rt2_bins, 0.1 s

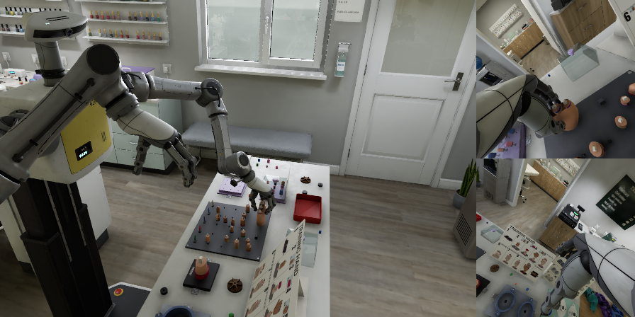R 515 -259 573, 0 0 -100, 100 0 0, 104, tips 9 -10 133, 25 112 135, 7 113 135, -11 113 131. L 647 295 76, 0 0 -100, -100 -1 0, 32, tips 15 -27 134, 25 -74 136, 7 -75 135, -11 -44 72. Base. Camera 811 -812 951, -20 85 -49, 97 24 1

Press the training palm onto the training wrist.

0 128 128 128 128 128 128 0 128 128 128 128 128 128 128 128 128 128 128 128 128 128 128 128 128 128 196 128 127 128 128 130 128 128 130 128 128 128 128 128 128 128
